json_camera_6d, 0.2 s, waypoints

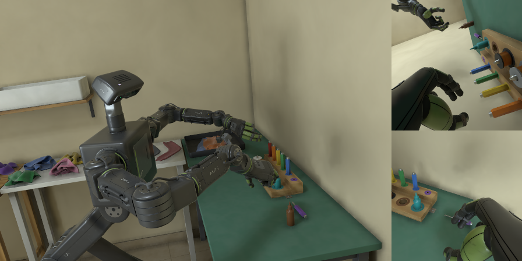R 221 179 1124, 12 70 70, 97 -23 6, 42, tips 15 18 124, 24 75 126, 6 75 125, -10 40 66, -22 39 60. L 285 27 1493, 96 25 -8, 14 -22 97, 29, tips 15 -25 125, 24 -69 126, 7 -69 125, -10 -40 66, -21 -39 60. Base. Camera 663, -12 -95 -29
{"right": {"position": [0.221, 0.179, 1.124], "rotation": [-0.201, -0.672, 0.713, 0.972, -0.230, 0.058], "gripper": 0.042, "thumb": [0.015, 0.018, 0.124], "index": [0.024, 0.075, 0.126], "middle": [0.006, 0.075, 0.125], "ring": [-0.010, 0.040, 0.066], "little": [-0.022, 0.039, 0.060]}, "left": {"position": [0.285, 0.027, 1.493], "rotation": [-0.228, 0.942, 0.245, 0.140, -0.217, 0.966], "gripper": 0.029, "thumb": [0.015, -0.025, 0.125], "index": [0.024, -0.069, 0.126], "middle": [0.007, -0.069, 0.125], "ring": [-0.010, -0.040, 0.066], "little": [-0.021, -0.039, 0.060]}, "base": [0.000, 0.000, 0.000]}

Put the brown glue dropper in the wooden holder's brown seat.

{"right": {"position": [0.239, 0.182, 1.115], "rotation": [-0.271, -0.572, 0.774, 0.952, -0.281, 0.125], "gripper": 0.042, "thumb": [0.015, 0.018, 0.124], "index": [0.024, 0.075, 0.126], "middle": [0.006, 0.075, 0.125], "ring": [-0.010, 0.040, 0.066], "little": [-0.021, 0.039, 0.059]}, "left": {"position": [0.285, 0.027, 1.493], "rotation": [-0.228, 0.942, 0.245, 0.140, -0.217, 0.966], "gripper": 0.029, "thumb": [0.015, -0.025, 0.125], "index": [0.024, -0.069, 0.126], "middle": [0.007, -0.069, 0.125], "ring": [-0.010, -0.040, 0.066], "little": [-0.021, -0.039, 0.060]}, "base": [0.000, 0.000, 0.000]}
